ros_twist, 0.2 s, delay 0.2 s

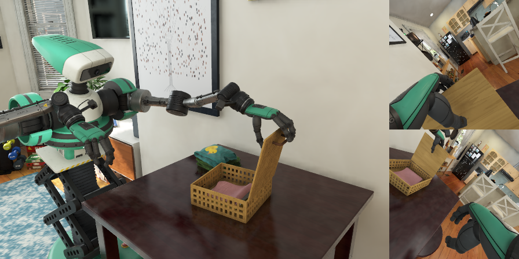R 471 -152 967, 17 2 -98, 97 17 17, 36, tips 15 21 124, 23 72 126, 7 73 125, -10 40 66, -21 39 59. L 856 228 1008, 42 5 -91, -90 -9 -42, 80, tips 15 0 124, 21 -95 126, 4 -94 125, -12 -95 122, -27 -95 107. Camera 1264 -603 1352, -63 71 -32, 75 66 -3

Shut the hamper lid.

right_twist: {linear: {x: 0.000, y: 0.000, z: 0.000}, angular: {x: 0.00, y: 0.00, z: 0.00}}
right_gripper: {position: 0.036}
right_thumb: {thumb_x: 0.000, thumb_y: 0.000, thumb_z: 0.000}
right_index: {index_x: 0.000, index_y: 0.000, index_z: 0.000}
right_middle: {middle_x: 0.000, middle_y: 0.000, middle_z: 0.000}
right_ring: {ring_x: 0.000, ring_y: 0.000, ring_z: 0.000}
right_little: {little_x: 0.000, little_y: 0.000, little_z: 0.000}
left_twist: {linear: {x: 0.002, y: -0.001, z: -0.025}, angular: {x: -0.01, y: 0.06, z: 0.00}}
left_gripper: {position: 0.080}
left_thumb: {thumb_x: 0.000, thumb_y: 0.000, thumb_z: 0.000}
left_index: {index_x: 0.000, index_y: 0.000, index_z: 0.000}
left_middle: {middle_x: 0.000, middle_y: 0.000, middle_z: 0.000}
left_ring: {ring_x: 0.000, ring_y: 0.000, ring_z: 0.000}
left_little: {little_x: 0.000, little_y: 0.000, little_z: 0.000}
